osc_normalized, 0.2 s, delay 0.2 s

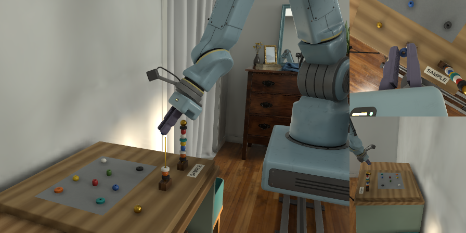R 409 277 938, 47 38 -80, 63 -78 0, 13. Base. Camera 135 881 1144, 36 -89 -26, -92 -38 1

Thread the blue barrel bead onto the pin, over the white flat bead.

[-0.004, 0.000, -0.030, 0.000, 0.000, 0.000, 0.75, 0.000, 0.000, 0.000]
